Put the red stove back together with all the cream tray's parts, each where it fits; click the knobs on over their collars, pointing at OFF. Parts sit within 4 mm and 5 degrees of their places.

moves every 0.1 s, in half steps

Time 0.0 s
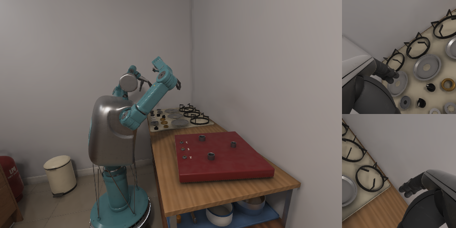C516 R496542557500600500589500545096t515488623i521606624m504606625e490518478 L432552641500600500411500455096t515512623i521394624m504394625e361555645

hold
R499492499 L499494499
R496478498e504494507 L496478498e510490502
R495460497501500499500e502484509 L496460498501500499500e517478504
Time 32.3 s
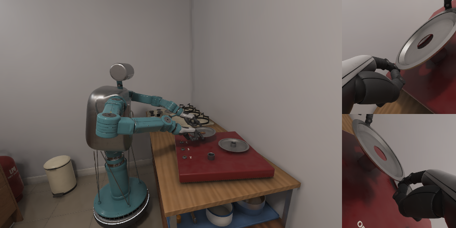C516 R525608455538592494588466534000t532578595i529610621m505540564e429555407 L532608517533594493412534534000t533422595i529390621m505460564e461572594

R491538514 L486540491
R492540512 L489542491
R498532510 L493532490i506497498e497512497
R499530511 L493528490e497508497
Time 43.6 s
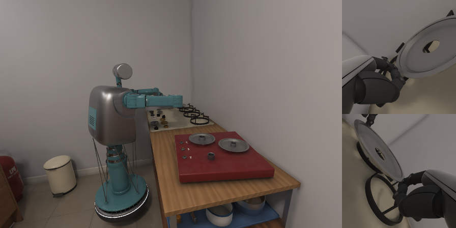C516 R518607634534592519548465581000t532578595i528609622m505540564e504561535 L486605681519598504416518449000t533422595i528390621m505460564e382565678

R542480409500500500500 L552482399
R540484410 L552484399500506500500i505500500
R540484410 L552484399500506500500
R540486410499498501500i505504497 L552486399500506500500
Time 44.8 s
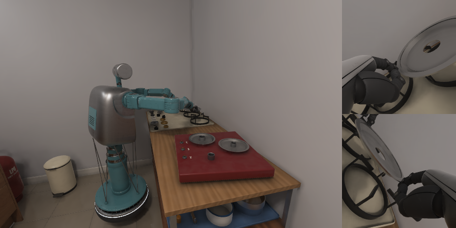C516 R546603577534592517551466579000t532578595i528609622m505540564e495556482 L516601626518598503414517452000t533422595i529390621m505460564e418559644

R508502479 L516504464
Ri505505498 L508500482499506499500
R496498504
Ri505506497 L500500492
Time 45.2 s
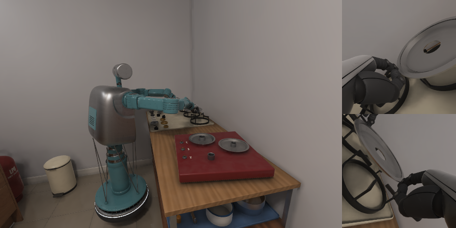C516 R547604574534592517552466579000t532578595i529609622m505540564e494556479 L518602624519598502414518453000t533422595i529390621m505460564e419559640

hold
hold
R495498507 B500500499
Ri506506497 B500498493
B499494483
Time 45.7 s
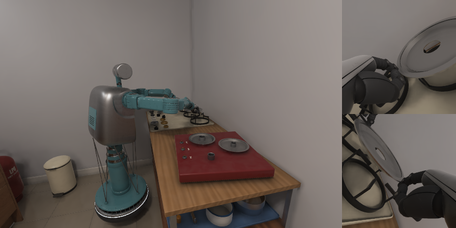C516 R548604573534592517552466578000t532578595i529609621m505540564e494556478 L518602623519598502413518453000t533422595i529391621m505460564e420559640

Li504499500 B498490472
B498487462
Ri505505498 B498484452
Li505499499 B497482443
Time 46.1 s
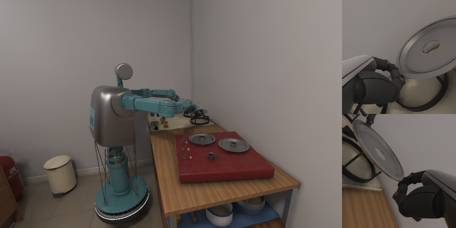C516 R553604548536592513561466572000t532578595i529610621m505540564e488556460 L529602601519598500409518464000t533422595i528390622m505460564e433559629

Li505498499 B496480437
B495478431
Li505499499 B495476427
Li506499499 B495475425
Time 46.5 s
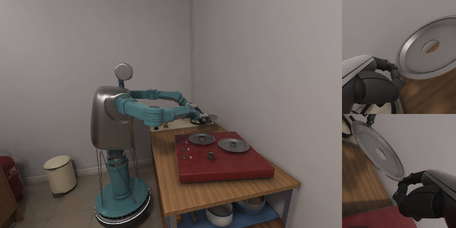C516 R553604500538592505575466557000t532578595i529611621m505540564e471556428 L541602557518598496403518484000t533422595i529388621m505460564e454559605

Li506500499 B495475425
Ri504504498 Li505501499 B495476425
Li505502500 B496477428
Li505502500 B496478432
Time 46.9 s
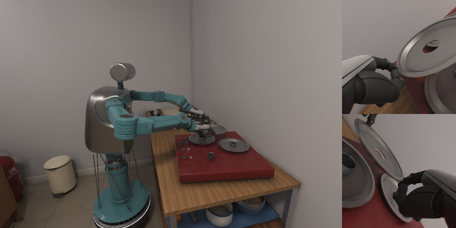C516 R542604449538592496586466538000t532578595i529610621m505540564e446556398 L544602507517598492402518507000t533422595i529389621m505460564e470559574

Li505502500 B496480438
B497482445
Li505502500 B498485454
Ri505504498 Li505502501 B498488464
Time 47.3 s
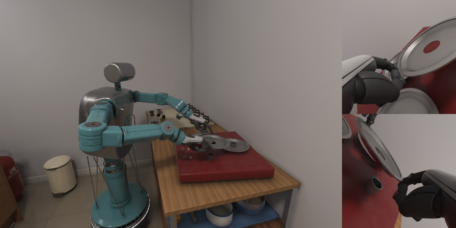C516 R527604413537592490591466523000t532578595i529610621m505540564e423556380 L538602470515598489404518524000t533422595i528392621m505460564e477559549

B498491474
B499495484
Ri505503498 Li506498499
Li506497499
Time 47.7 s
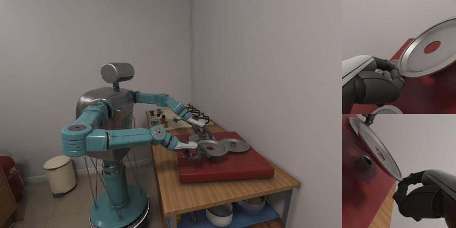C516 R521604403536592488592466518000t532578595i529610621m505540564e415556375 L535602459515598488406518529000t533422595i529394622m505460564e478559541

Li506497499
Li506497499
Li505498499
Li505498499
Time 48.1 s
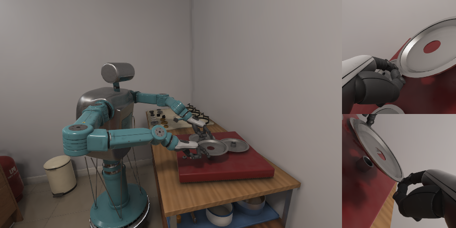C516 R521604403536592488592466518000t532578595i529608622m505540564e415556375 L535602460515598488406518529000t533422595i529390621m505460564e478559541

Ri505506498
hold
hold
Ri505506497
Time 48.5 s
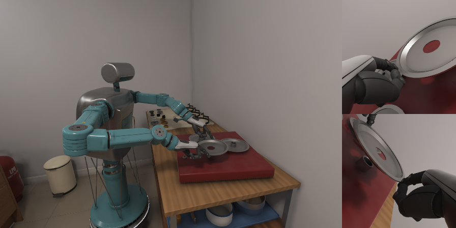C516 R521604403536592488592466518000t532578595i529610622m505540564e415556375 L535602460515598488406518529000t533422595i529389621m505460564e478559541

hold
R501506510i505507497 L495508494
R504528513i505506497 L497530497
R505544514i505506497 L499546499
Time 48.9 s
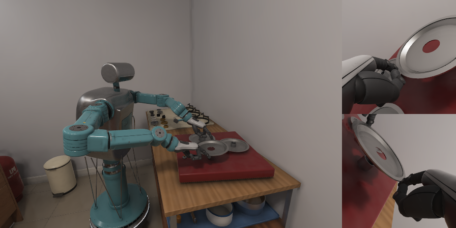C516 R521606404536592488592466518000t532578595i529611621m505540564e416557375 L535605460515598488406518529000t533422595i529389621m505460564e478561542

R505544514i505507496 L499544499i505500499
R502536511i505506496 L496538496
R501530510i505505497 L495530494i504501499
R502526509i505503498 L493528493
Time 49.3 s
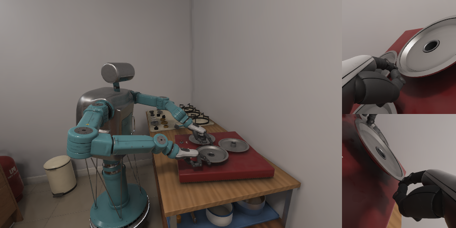C516 R521615404536592488592466518000t532578595i529612620m505540564e418559376 L536613461515598488406518529000t533422595i529390621m505460564e478566542

R502524509 L496526493i504501500
R501520510i505502498 L493522493i505502500
L493510493i505502501
Ri505503499
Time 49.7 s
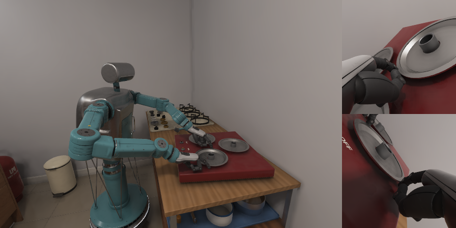C516 R521619404536592488592466518000t532578595i529610621m505540564e419561376 L536617461515598488406518529000t533422595i529391621m505460564e477568541

Ri505505498
Ri505504499 Li505500500
R501500504 L497500497i505499500
R497498494 L500500506
R494498487 L502500514i505499499
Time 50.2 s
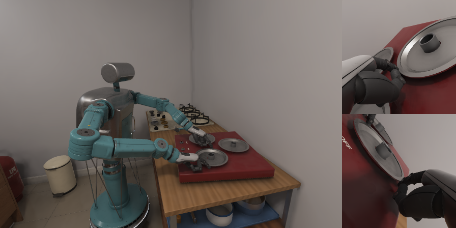C516 R521619404536592488592466518000t532578595i531611621m505540564e418560376 L536617461515598488406518529000t533422595i531390622m505460564e478568542

R492498483 L503500519i503499499
R494500484i499499500 L505500517i500499500
R498500491i496497501 Li496500500
R499490499 L501492507e505488509
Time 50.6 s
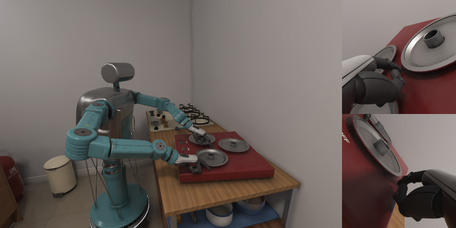C516 R520619401537592488592466519000t532578595i531612620m505540564e416560376 L537617464515598487407518531000t533422595i532390621m505460564e479568546

R497468500 L496472517501502501500
R493442498500502500500 L489456539501506501500i499500500
R485420498500504503500 L480460571501512501500
R475410499503506506500 L473472596503514503500
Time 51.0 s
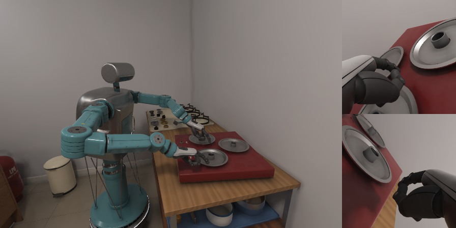C516 R518608400536592488592466518000t532578595i529610621m505540564e413557375 L534610473514598488408517535000t533422595i529390621m505460564e482564558

R461412495504510510500 L469480606503516503500e510482625
R448420493504512513500 L466482606503518503500
R437426492505514514500 L463486606504518504500
R430432490508516515500 L460490605504516504500
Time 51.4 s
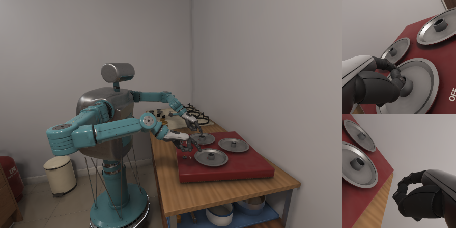C516 R507590399527595488596474509000t532578595i529610621m505540564e404554374 L527606495511599488413515546000t533422595i529390621m505460564e482561584

R424440490509518516500 L457490605504516504500
R420448488509520519500 L456492604504518504500e460482608
R416454487510522520500 L453494601504518504500
R414460485512524519500 L451494601504518504500
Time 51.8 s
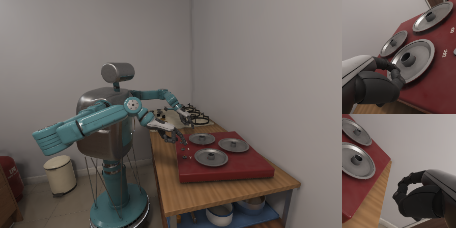C516 R490578397514599491599486494000t532578595i529610621m505540564e395553374 L517604517508599489419513557000t533422595i529390621m505460564e473559607

R413470487513524518500e459512502 L448496601504518504500
R420480488512522516500e466514504 L446498599505516503500
R437490489509518513500e471514504 L445498598505516503500
R458498492507512510500 L442498597503518503500
